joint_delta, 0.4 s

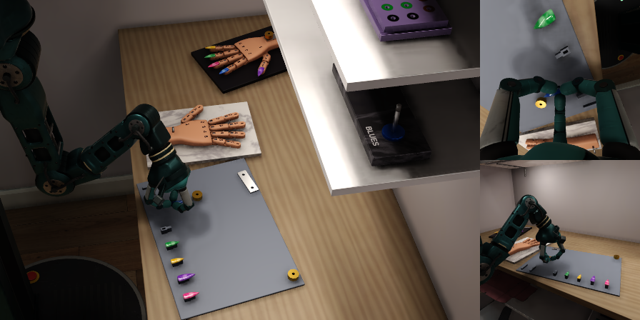R joints 6 -1 134 -27 -101 -149, 370 -81 47, 0 0 -100, -65 76 0, 8, tips 0 -14 136, 8 5 136, -12 7 136. Torso joints 610. Base. Camera 336 -1238 1389, 12 69 -72, 99 -16 0

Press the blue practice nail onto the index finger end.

R311603370413455628497t500501499i499500500m503499499 B500500500
